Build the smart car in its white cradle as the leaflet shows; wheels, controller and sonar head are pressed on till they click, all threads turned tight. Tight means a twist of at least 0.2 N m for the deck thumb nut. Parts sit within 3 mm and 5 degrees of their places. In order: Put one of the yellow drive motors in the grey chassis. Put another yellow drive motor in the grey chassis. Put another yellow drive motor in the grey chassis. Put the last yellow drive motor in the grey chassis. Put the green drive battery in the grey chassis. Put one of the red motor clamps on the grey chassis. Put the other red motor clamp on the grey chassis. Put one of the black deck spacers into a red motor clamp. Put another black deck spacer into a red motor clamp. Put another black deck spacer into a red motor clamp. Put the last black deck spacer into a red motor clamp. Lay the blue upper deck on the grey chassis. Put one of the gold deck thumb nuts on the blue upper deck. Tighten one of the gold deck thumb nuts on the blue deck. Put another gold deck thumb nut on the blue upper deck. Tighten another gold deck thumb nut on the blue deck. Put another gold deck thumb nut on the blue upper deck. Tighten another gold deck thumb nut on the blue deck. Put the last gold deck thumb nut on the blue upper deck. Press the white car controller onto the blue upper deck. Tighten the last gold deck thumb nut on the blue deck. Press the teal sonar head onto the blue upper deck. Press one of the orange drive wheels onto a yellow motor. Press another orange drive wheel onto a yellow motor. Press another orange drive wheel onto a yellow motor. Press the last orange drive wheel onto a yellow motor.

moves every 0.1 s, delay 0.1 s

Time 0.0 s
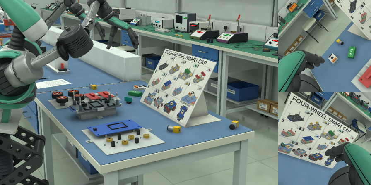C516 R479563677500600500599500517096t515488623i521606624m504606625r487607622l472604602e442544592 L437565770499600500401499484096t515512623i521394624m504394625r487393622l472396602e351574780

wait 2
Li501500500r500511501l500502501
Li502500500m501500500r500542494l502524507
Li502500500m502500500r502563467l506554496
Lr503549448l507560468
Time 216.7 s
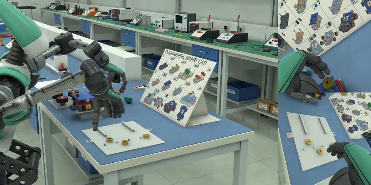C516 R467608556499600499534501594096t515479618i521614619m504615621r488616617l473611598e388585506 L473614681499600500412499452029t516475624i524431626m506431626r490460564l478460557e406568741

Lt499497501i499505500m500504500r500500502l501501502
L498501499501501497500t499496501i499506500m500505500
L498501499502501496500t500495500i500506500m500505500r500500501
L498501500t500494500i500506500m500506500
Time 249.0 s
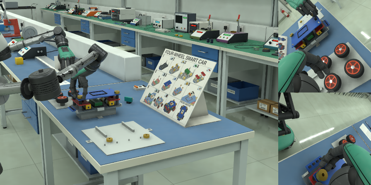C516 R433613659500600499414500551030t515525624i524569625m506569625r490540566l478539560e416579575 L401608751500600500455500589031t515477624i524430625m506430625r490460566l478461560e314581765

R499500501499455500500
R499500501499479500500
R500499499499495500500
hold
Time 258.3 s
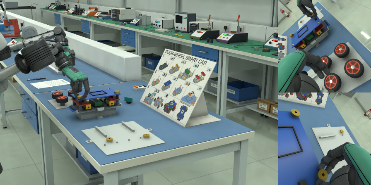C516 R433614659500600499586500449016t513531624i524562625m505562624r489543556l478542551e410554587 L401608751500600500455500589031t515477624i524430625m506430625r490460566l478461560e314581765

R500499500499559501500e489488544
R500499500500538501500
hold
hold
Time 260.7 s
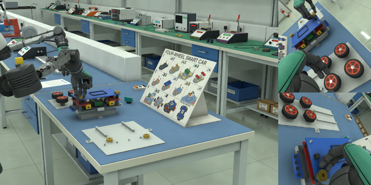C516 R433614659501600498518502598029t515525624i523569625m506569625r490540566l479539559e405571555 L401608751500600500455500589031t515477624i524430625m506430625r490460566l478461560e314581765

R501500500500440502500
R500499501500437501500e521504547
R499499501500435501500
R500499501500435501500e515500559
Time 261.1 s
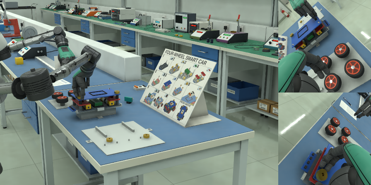C516 R433614659500600498441502580029t515525624i524569625m506569625r490540566l479539559e413576568 L401608751500600500455500589031t515477624i524430625m506430625r490460566l478461560e314581765

R500501500500436501500
R500500500500449500500e505497547
R499500500499472500500
hold
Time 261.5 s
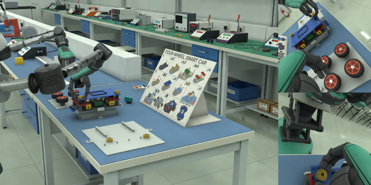C516 R433614659499600500400499510029t515525624i524569625m506569625r490540566l479539559e418577589 L401608751500600500455500589031t515477624i524430625m506430625r490460566l478461560e314581765

hold
hold
hold
hold
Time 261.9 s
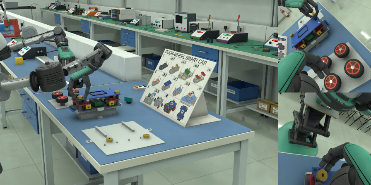C516 R433614659499600499400499502029t515525624i524569625m506569625r490540566l479539559e418576592 L401608751500600500455500589031t515477624i524430625m506430625r490460566l478461560e314581765

R500499500t500504500i500496500m500496500
R501500500500501500500
Rt500504500i500496500m500496500
R500500500t500503500i500496500m500496500
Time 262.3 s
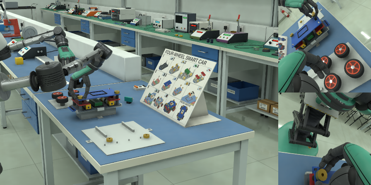C516 R433614659499600499400499502024t515528624i524566625m506566625r490540566l479539559e418576592 L401608751500600500455500589031t515477624i524430625m506430625r490460566l478461560e314581765

Rt500503500i500496500
R500499499500504499500t500504499i500499500m500498499r500500499
R500500499500524499500t501511497i499497499m500496498r500500497l501500497
R500500499500547499500t501516495i499494498m500493497e496501457
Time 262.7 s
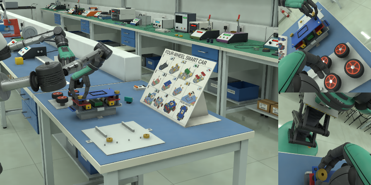C516 R433614659500600499400500505020t515529624i524564625m506564625r490540566l479539559e418576591 L401608751500600500455500589031t515477624i524430625m506430625r490460566l478461560e314581765

R500499499501560500500r500500497
R499499499501564500500t502515496i499492498m499491497r500500497l501500498e485497441
R499499500501564500500l501500498
R499499500501564500500r500500497l500500498
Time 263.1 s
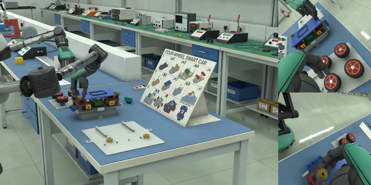C516 R433614659500600498429502570017t515531624i524563625m506564625r490540562l479539556e414576572 L401608751500600500455500589031t515477624i524430625m506430625r490460566l478461560e314581765

R499499500501561500500t502515495l500500498e480495460
R499499500501558500500i499494498r500501497l500500498
R499499501501556499500
R499500501501554499500r500501498l500501498e491486492
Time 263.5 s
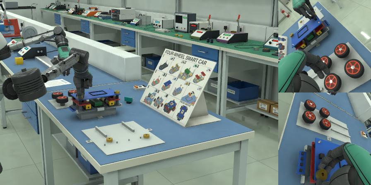C516 R433614659500600498505502600017t515531624i524563625m506563625r490540559l479539553e406574556 L401608751500600500455500589031t515477624i524430625m506430625r490460566l478461560e314580765

R500499501500554500500
R500499501500556500500
R500499501500559500500r500501499l500501499e507473530
R500499501500562499500
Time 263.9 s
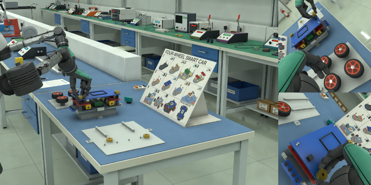C516 R433614659499600499572501569017t515531624i524562625m506563625r490541557l478540552e405568557 L401608751500600500455500589031t515477624i524430625m506430625r490460566l478461560e314581765

R501499500499564500500e509468554
R501499501499565500500r500501499l500501500
R502499500499565500500e505479562
R501499500498565500500e502485562
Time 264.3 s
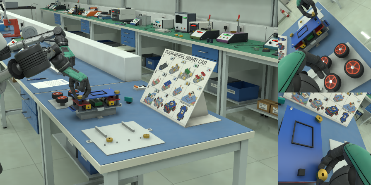C516 R433614659499600500600501490017t514530624i524562625m506562625r490542556l478541551e408557576 L401608751500600500455500589031t515477624i524430625m506430625r490460566l478461560e314581765

R501499500498565500500e492479560
R501499500498565500500e488481555
R501499500499559500500t505516496e486484546
R500499500499538500500
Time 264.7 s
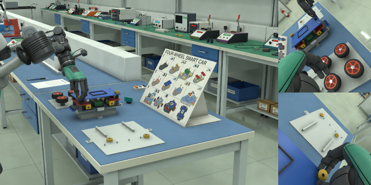C516 R433614659500600499556499417017t513530624i524561625m506563625r490543556l478542551e407549598 L401608751500600500455500589031t515477624i524430625m506430625r490460566l478461560e314581765

hold
R500499500
hold
Rt505515495
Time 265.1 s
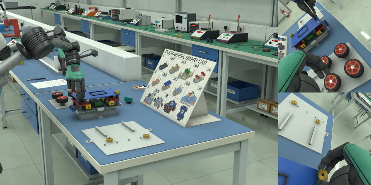C516 R433614659501600499525499403017t513531624i524562625m506563625r490543556l478542551e405547605 L401608751500600500455500589031t515477624i524430625m506430625r490460566l478461560e314581765

Rt502507498i499498499m500496498
R500499500500501501500t500499500i500501500m500500501
R500499500500486501500t500499500m500501500e497495494
R500498500499461501500t500499500i500501500m500501500
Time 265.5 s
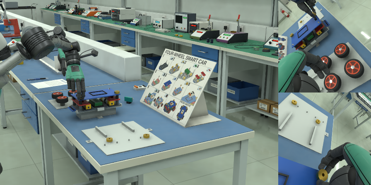C516 R433614659501600499525499403018t513530624i523563625m506564626r490543556l478542551e405548605 L401608751500600500455500589031t515477624i524430625m506430625r490460566l478461560e314581765

R499498500499442501500t500498500i500502500m500502499
R498499500500436501500t500497500i500504500m500503500
R499499499500436500500t500496500m500504500e506513443
R499500499500436500500t500497500r500499502l500499501e509528438
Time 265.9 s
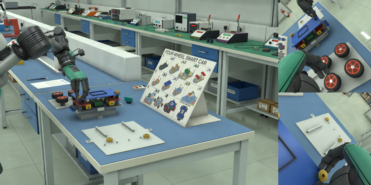C516 R433613659500600499580500440024t514527624i524565625m506566625r490543556l478542551e405546592 L401608751500600500455500589031t515477624i524430625m506430625r490460566l478461560e314581765

R499500499500437500500t501499500i500502501r500497503l501498505
R500500499500437500500r500498506l500499503
R500499499500438500500m501500500r500499504l501498503
R500500499500441500500i500501500l501498503e493531458
